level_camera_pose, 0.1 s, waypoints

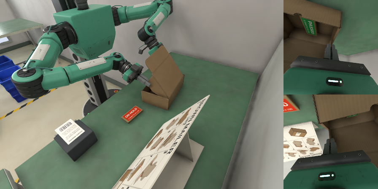R 5 427 569, 79 39 -48, 53 -3 85, 3. L 114 427 754, 53 78 -32, 47 4 88, 3. Base. Camera 1339, -5 66 75, 100 7 0
R501607392579539452553497585003 L528607438553578468547504588003 B500500500

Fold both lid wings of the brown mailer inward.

R501609392581534451553496585005 L528607439555577467547504588005
